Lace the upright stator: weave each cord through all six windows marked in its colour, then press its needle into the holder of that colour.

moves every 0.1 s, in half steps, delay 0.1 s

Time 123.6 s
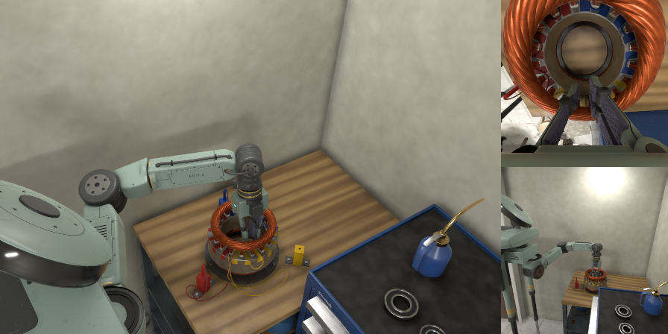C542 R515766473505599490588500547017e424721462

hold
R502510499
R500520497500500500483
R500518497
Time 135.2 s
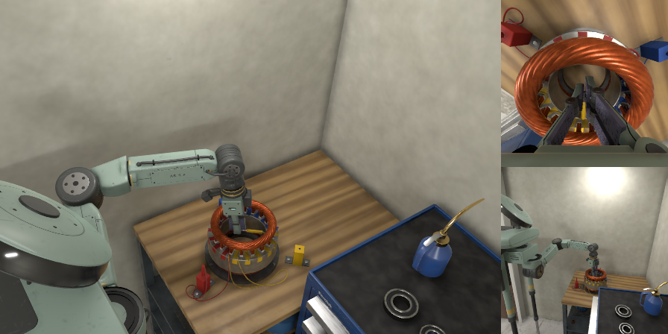C542 R506769481511599500503500600002e413714456

hold
hold
R534500498502498499500
R567500497
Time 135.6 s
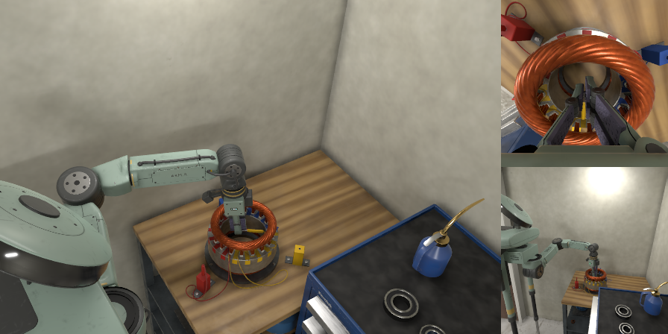C542 R506769481510599499501500600002e413713456

R573502497e566492518
R554500497
R530500499
R513500500502500499510
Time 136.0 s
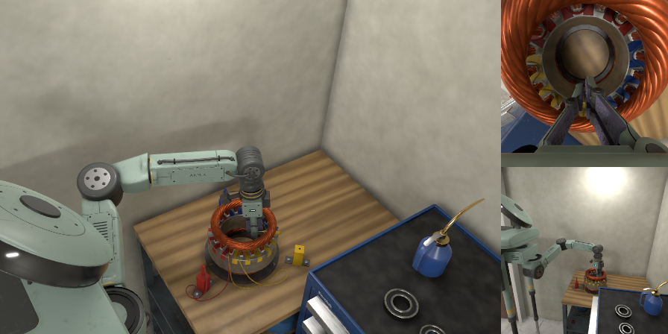C542 R519769481510599500500500600002e425712460

R501502502500500500507
R500500500
hold
R500496500500500500509
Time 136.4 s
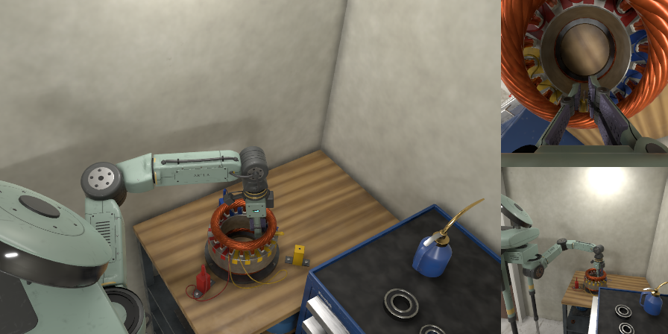C542 R521770481510599500500500600013e426713460

R497474500
R496448501500496500500e497492497
R496426501498480501500e509488498
R501424502497458505500
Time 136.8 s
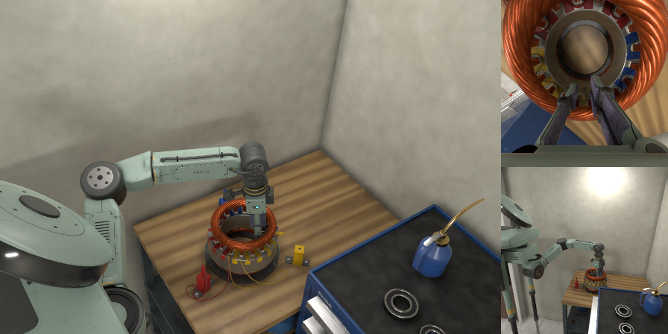C542 R520764481510599500499500600022e426711460

R513448500496428511500e542482501
R523480499494406515500e555486504
R528502500497398515500e557476497
R528502500500396516500e559480496
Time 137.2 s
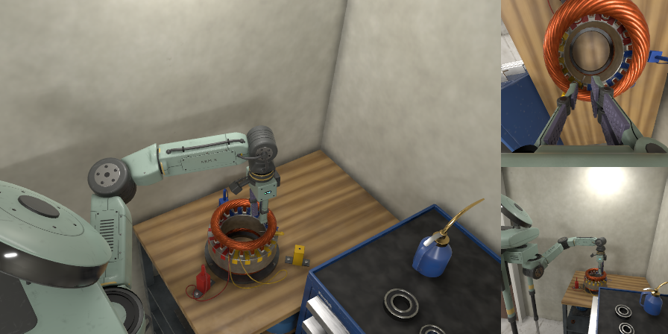C542 R522753481504600500454501589022e433708460

R529500497504394515500e558492499
R529502497506394513500e559488496
R527502498510394515500e558478489
R527500498513394515500e560474485
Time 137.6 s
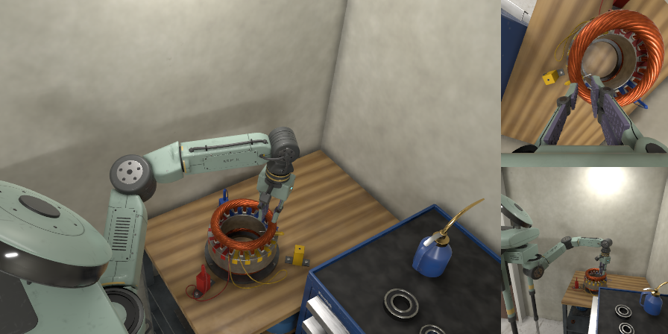C542 R529754481491600500403491523022e449703458

R527498498516398513500e556492490
R527500498519396513500e557504494
R527502498521394513500e559502490
R527502498524398514500e559492483
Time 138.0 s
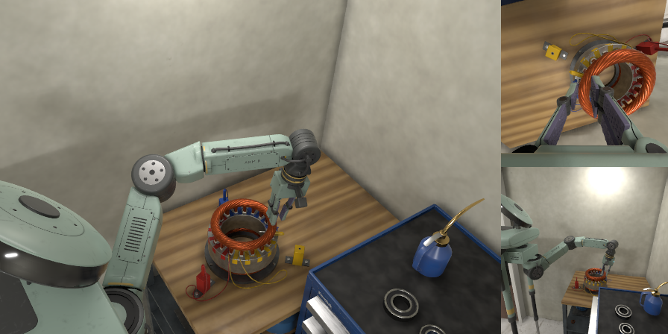C542 R535754480480598500415482450022e462702457

R527500498529398513500e560490479
R526504500529402513500e560494479
R521526501529412513500
R513552500526428510500
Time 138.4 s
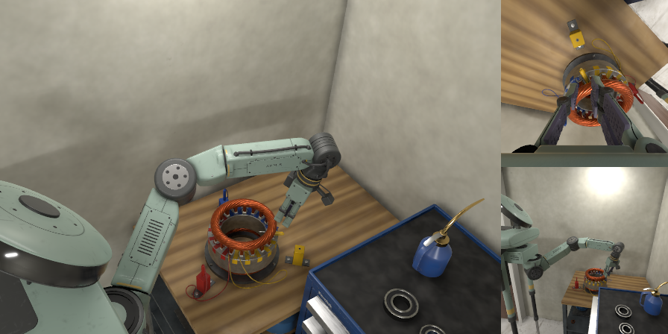C542 R540754480469595501472491404022e474701453

R503564500515460506500
R497558500506484501500
R497536500
hold
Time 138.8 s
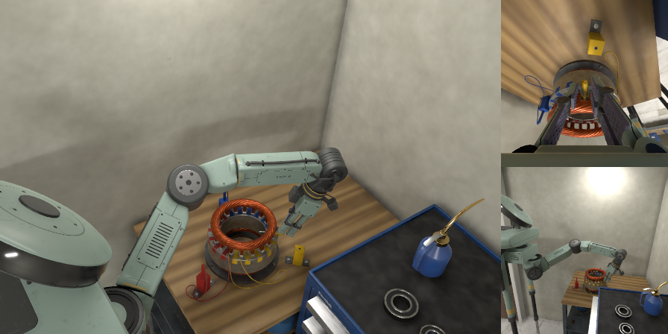C542 R541766480466594501497500400022e475706454

hold
hold
R497512500500502500500
R493524498500502500478e494500502
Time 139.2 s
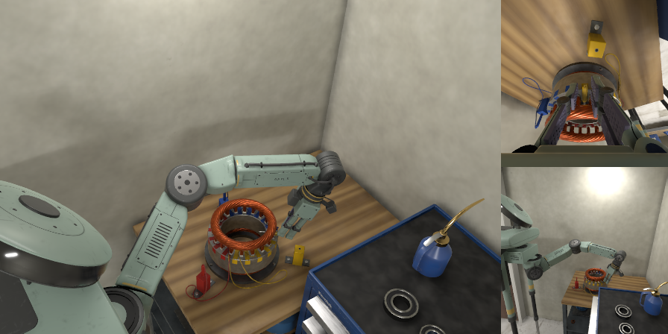C542 R541767480466594501497500400022e475706455

R496522498
R499508498
R500502500
hold
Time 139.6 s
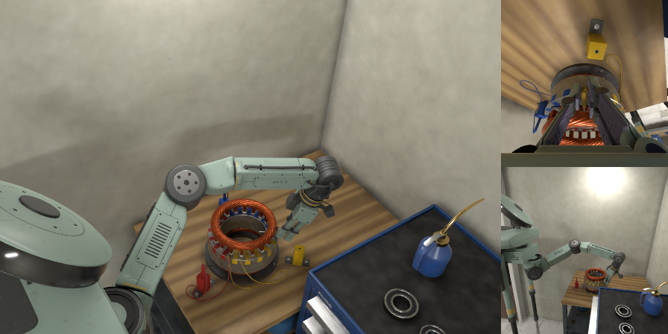C542 R540770480466594501496500400009e474706455

hold
R503500500
R517498499500496500500
R536496499500492500500
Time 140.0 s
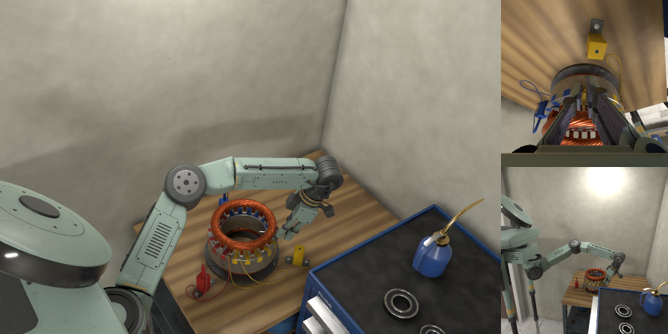C542 R540770480466594501496500400008e475707455

R547498498500492500500
R552494497
R543472499
R532442497502506499500
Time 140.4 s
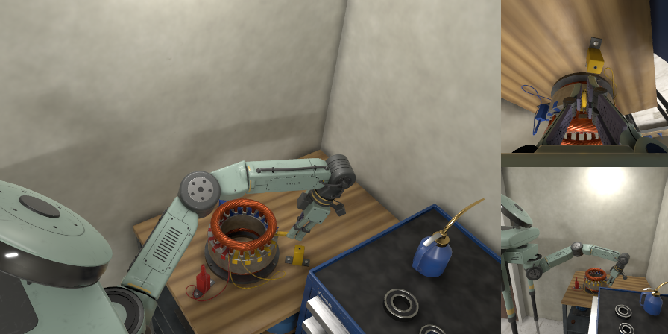C542 R550769480466594499501499400008e486710451

R515414493496536493500e500458482
R503400487491568489500e469440487
R495406484490588488500e448440496
R495416484491600489500e440450500
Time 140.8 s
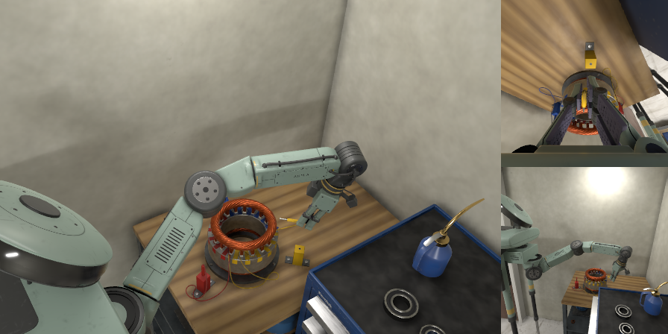C542 R553754478470595505476497403008e485703449

R493424482495604491500e441472510
R493426482498604494500
R493428485502602499500e455494514
R493426485507604502500e459492510
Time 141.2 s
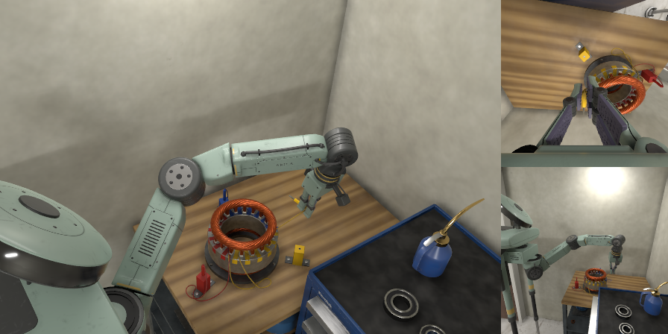C542 R551735474488597519412498452008e470695450

R493428485512602505500e458486503
R493428485516602510500e464490504
R493428485520600512500e469498507
R493428485523600515500e468494503
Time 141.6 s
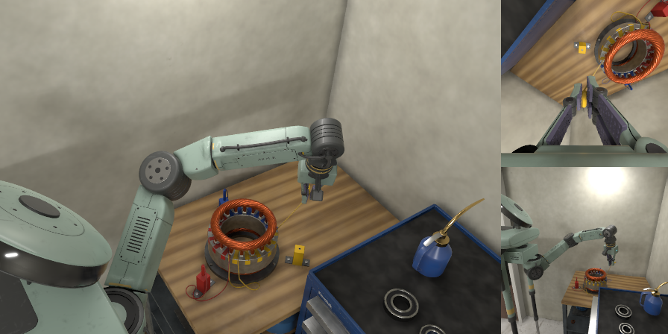C542 R550720471503595532403495524008e463693452

R491428486528598518500e468484495
R493428488532596523500e470478491
R494428487537596526500e480496501
R494428487541594528500e484500503
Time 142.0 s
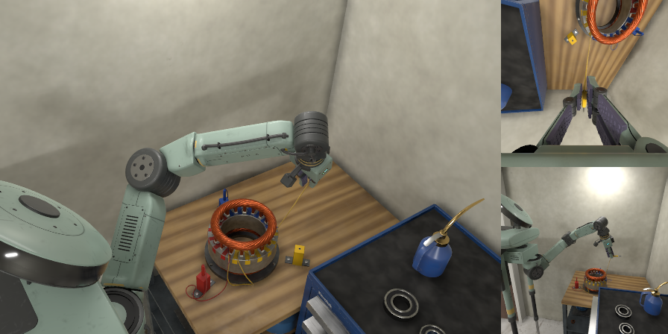C542 R548704468517588545443472577008e457691451

R495428488543590530500e479492496
R494426487545586533500e476480489
R496426485550584536500e485490494
R495428488554582538500e490498500
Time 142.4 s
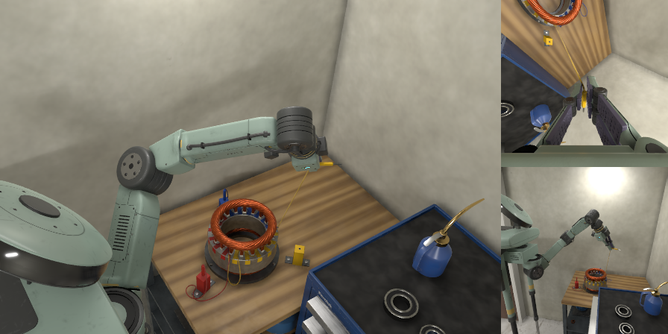C542 R547689465531577555507440580008e453689450

R495430488557576541500
R495428488561574543500
R497424484565570545500e487488490
R496426485566566546500e495496497
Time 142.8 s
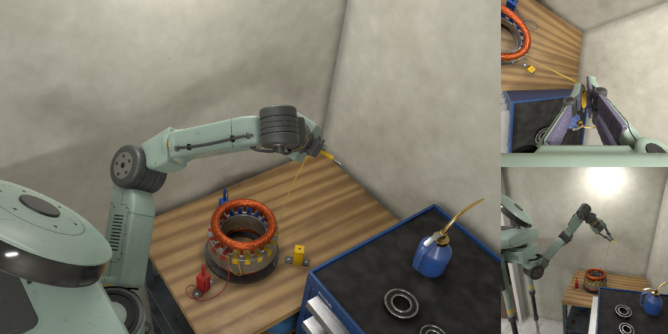C542 R546674463543564564561427531008e450686448

R499428486568562548500e500498500
R499428486572558550500e502498499
R497428484573552551500e503498497
R496430485576546552500e503498497
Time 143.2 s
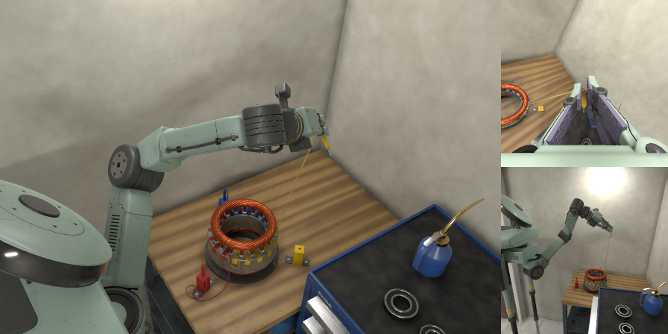C542 R546660460552549570582448475007e450686448

R498444488560534541500e502498499
R499464493540522527500e503500500
R500482497521512513500e501502502
hold
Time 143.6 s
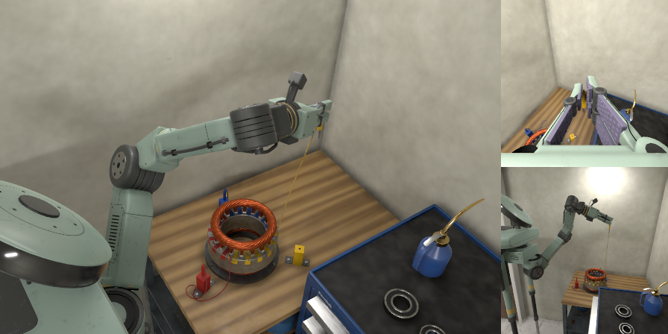C542 R545648457558535573579494439007e451686448

hold
hold
hold
hold
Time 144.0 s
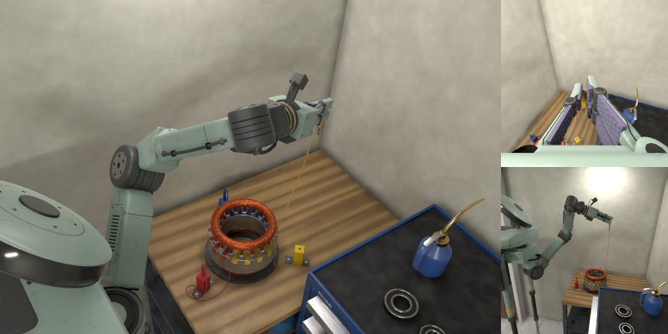C542 R545648457559534574579496439007e451686448

R500502497
hold
hold
hold
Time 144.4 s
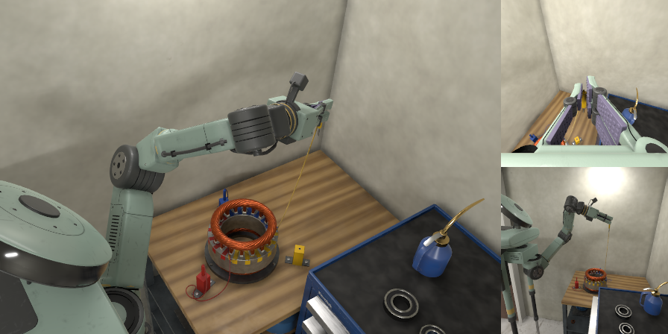C542 R545648457559534574579496439007e451686448

hold
hold
hold
hold
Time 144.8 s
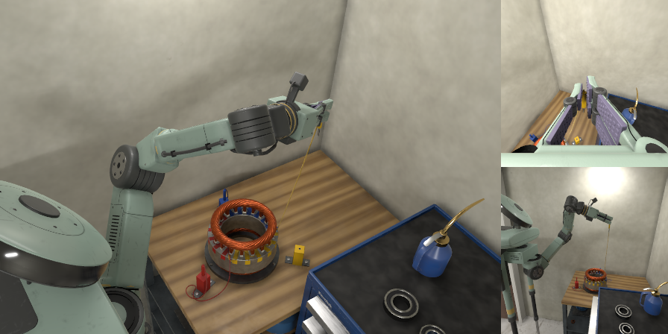C542 R545648457559534573579496439007e451686448

hold
hold
hold
hold
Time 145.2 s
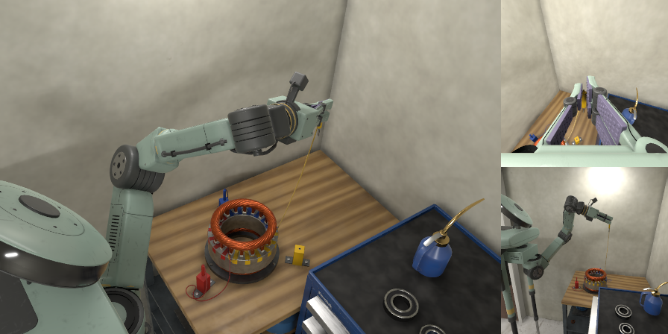C542 R545648457559534573579496439007e451686448

hold
hold
hold
hold
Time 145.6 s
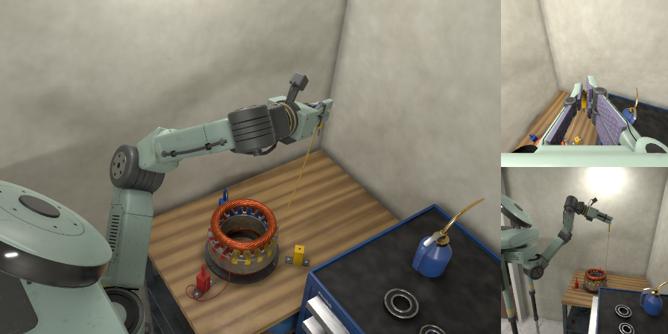C542 R545648457559534573579496439007e451686448

hold
hold
hold
hold
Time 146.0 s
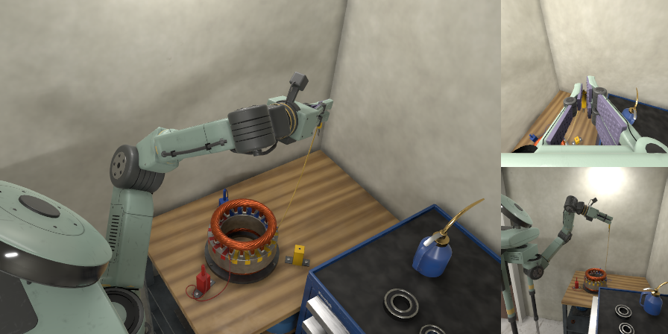C542 R545648457559534573579496439007e451686448

hold
hold
hold
hold
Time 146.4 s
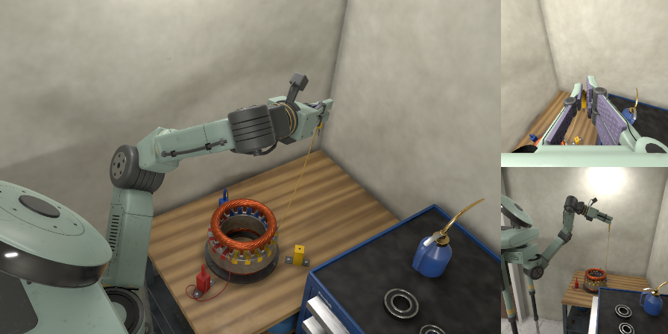C542 R545648457559534573579496439007e451686448

hold
hold
hold
hold
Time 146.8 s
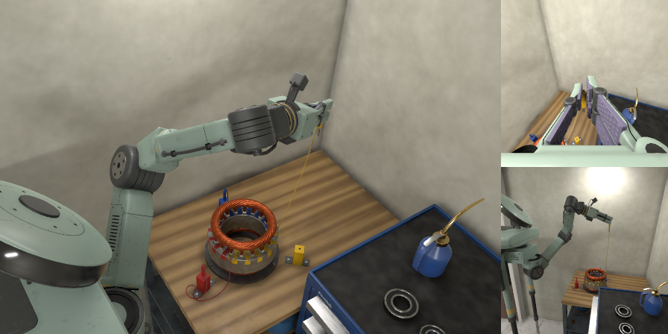C542 R545648457559534573579496439007e451686448

hold
hold
R500506500
R499532498
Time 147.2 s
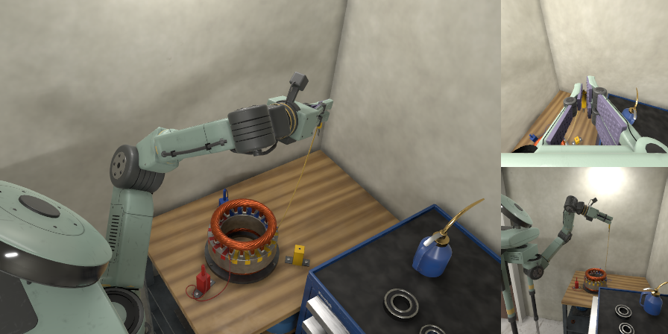C542 R545648457559534573579496439007e450686448

R497566497
R496602493
R495622491
R495632488e477558535
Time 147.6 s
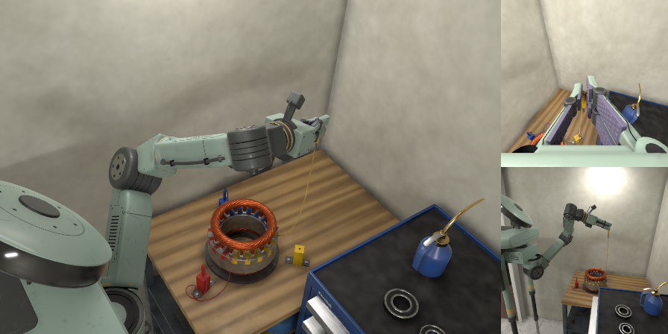C542 R545664456559533574579496439007e447696455

R497634490
R495636488
R495632491
R494636489
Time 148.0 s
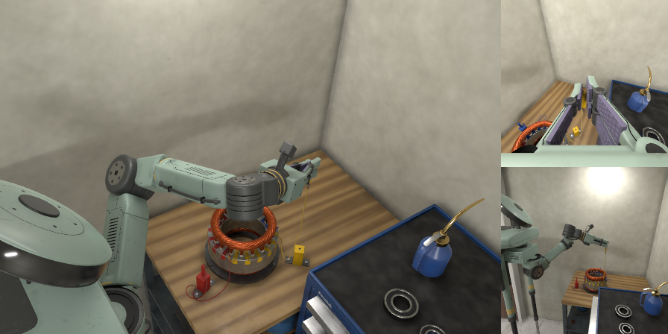C542 R544692453559533574579496439007e442709461

R495634488
R495632488
R497632490e492550512
R495636491e492548509
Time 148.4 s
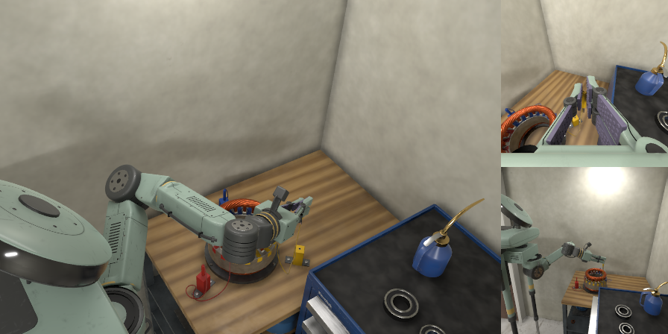C542 R543721451559533574579496439007e440721465

R497630497
R504630515
R513618541
R525592575498500501500
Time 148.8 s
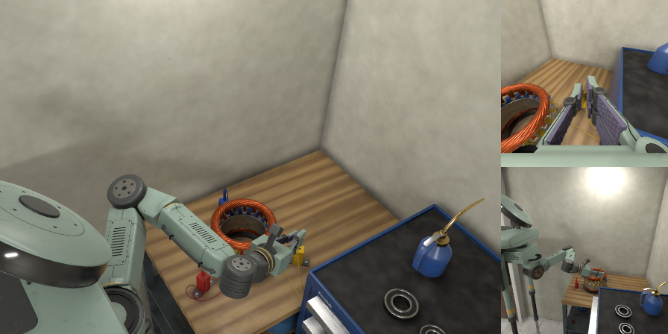C542 R543748452559533574579496439007e438732466

R533564600
R531536591
R521520570
R512508537
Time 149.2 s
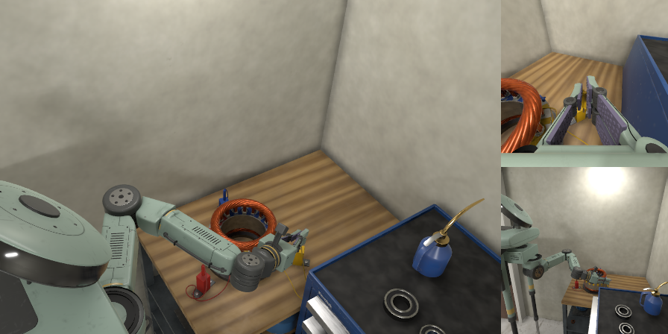C542 R549760470558534574579496439007e432738466

R504500515
hold
hold
hold
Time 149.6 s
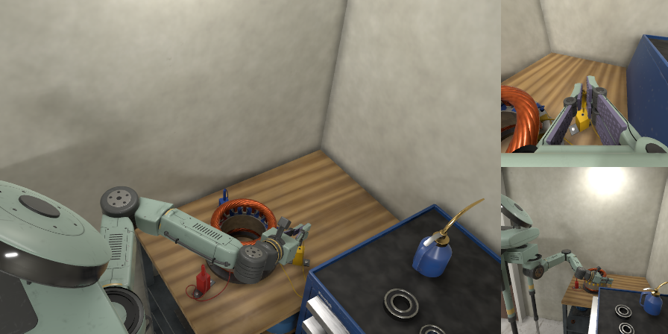C542 R550761473559534574579496439007e432739466

R500498500
R500496500
hold
hold
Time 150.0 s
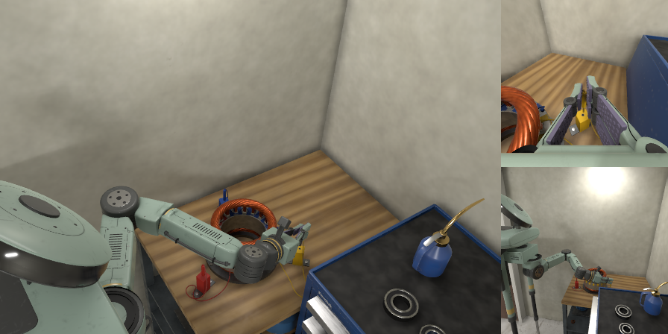C542 R550760473559534574579496439007e432738466

hold
R500506500
R499512498500500503500
R499512498
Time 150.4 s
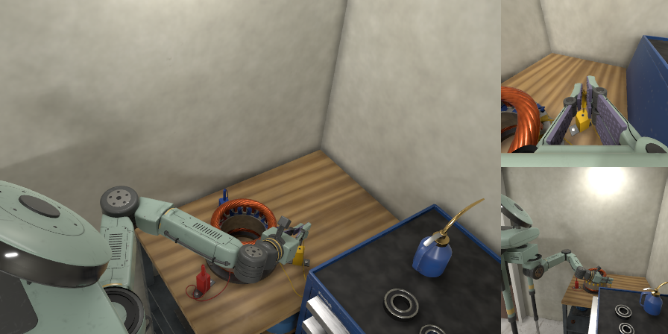C542 R550761473558534574579496439007e432739466

R500510500
R500514500
R500518500
R500512500
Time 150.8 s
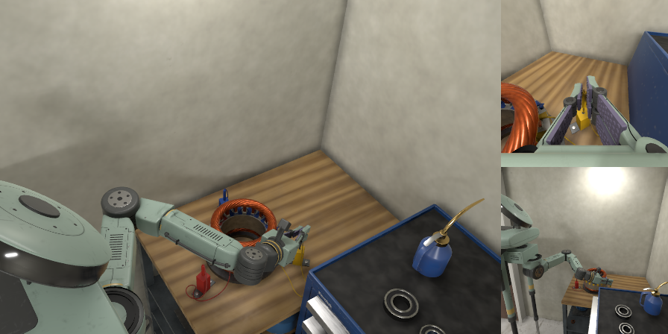C542 R550763473558535574579497439007e432740466

hold
hold
R500500500
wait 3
R500502500
hold
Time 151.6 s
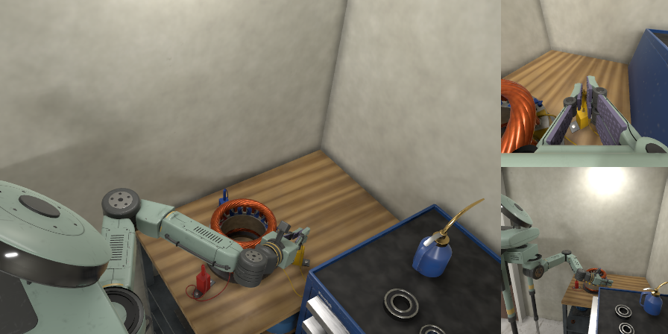C542 R550765473558535574579497439007e432740466

hold
hold
R500512500
R499522498
R500528500
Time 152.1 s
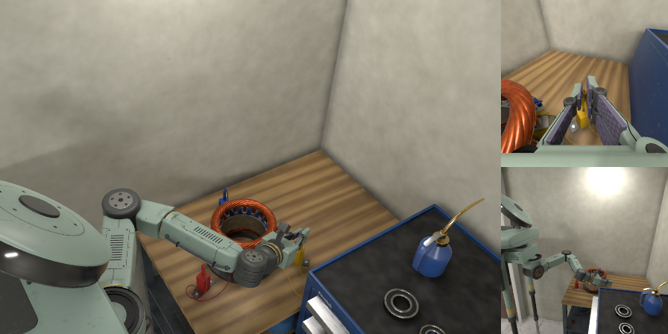C542 R550766473558535574579497439007e432741466

R500524500
R500514500
hold
hold
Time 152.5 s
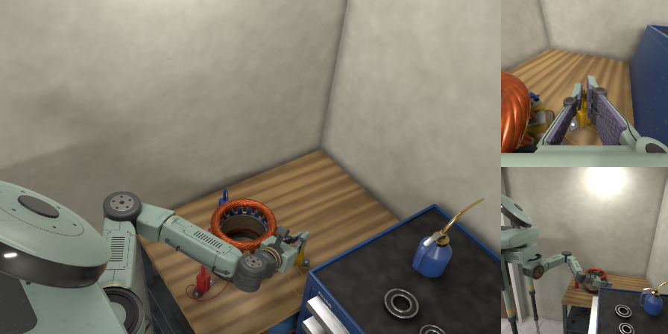C542 R550769473558534574579496439007e432743466

R499504498
R499500498
R499498498
hold
hold
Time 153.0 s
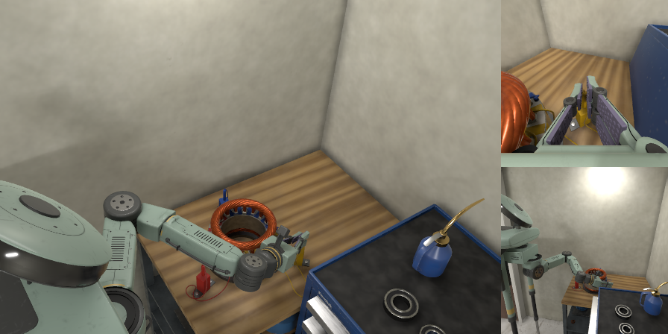C542 R550769473558535574579497439007e432743466

R499500498
R499504498500500500519
hold
hold
hold
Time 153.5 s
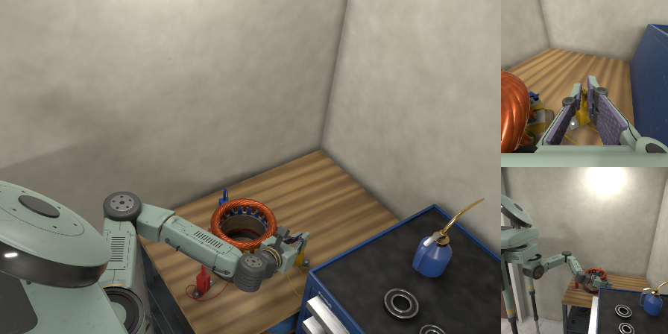C542 R550770473558535574579496439015e432743466

hold
hold
R496498495500500500514
R480492475498500501500
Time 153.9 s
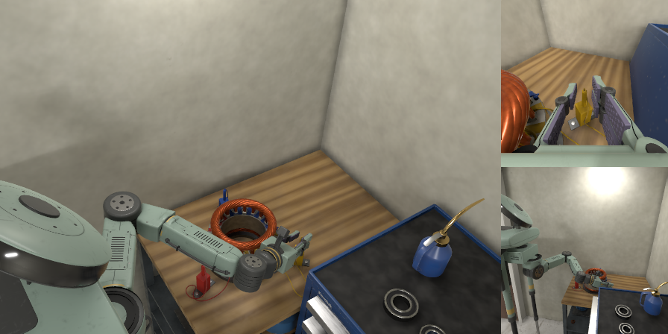C542 R550770473558535574579497439026e432743466

R465480457497500503500
R466442458488500510500
R477404472477498519520
R490378488471498524500
